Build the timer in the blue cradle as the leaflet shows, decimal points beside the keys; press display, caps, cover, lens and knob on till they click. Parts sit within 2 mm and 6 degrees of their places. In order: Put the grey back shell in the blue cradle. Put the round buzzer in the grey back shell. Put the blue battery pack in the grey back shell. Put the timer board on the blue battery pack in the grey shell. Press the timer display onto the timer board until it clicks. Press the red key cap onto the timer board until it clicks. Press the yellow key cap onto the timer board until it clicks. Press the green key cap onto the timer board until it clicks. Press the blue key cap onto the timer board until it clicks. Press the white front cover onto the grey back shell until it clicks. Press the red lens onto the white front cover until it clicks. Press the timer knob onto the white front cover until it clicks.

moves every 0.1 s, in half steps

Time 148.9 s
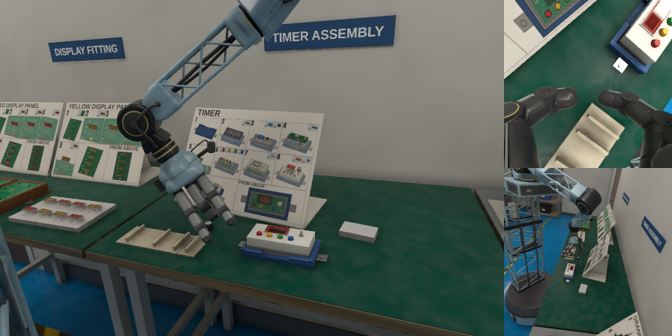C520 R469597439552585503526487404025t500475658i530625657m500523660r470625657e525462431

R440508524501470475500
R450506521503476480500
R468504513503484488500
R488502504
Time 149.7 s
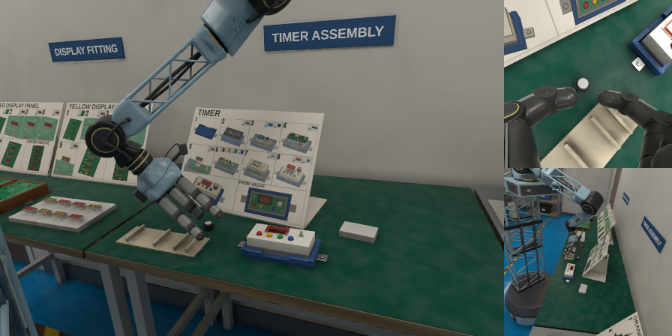C520 R461599444561578513539485409025t500475658i530625657m500523660r470625657e506469445

R523530512
R521534511
R513530506
R506528501
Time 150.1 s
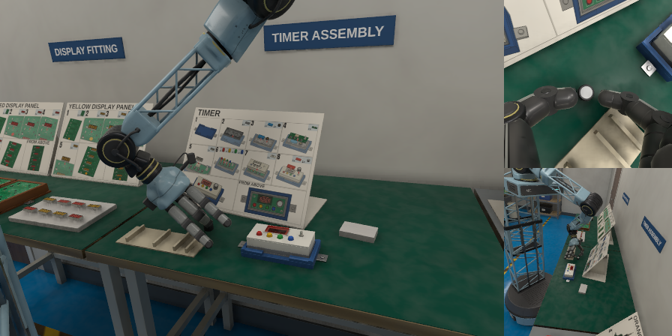C520 R464606445561578513539484409025t500475658i530625657m500523660r470625657e506472444

R502524501
R500514500
hold
R500500500
Rt500502500m500498500
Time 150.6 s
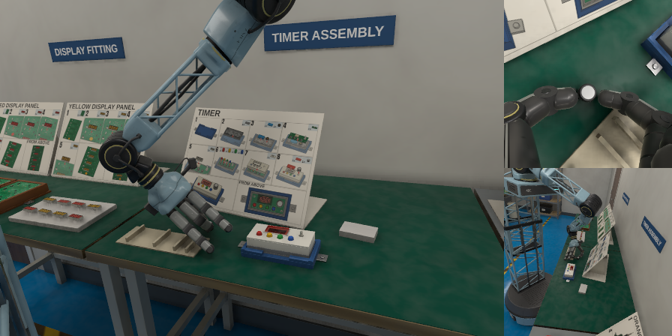C520 R465608446561578513539485409025t500475658i530625657m500523660r470625657e506474443

Rt500506500m500495500
Rm500495500
Rm500495500
Rt500499500m500498499
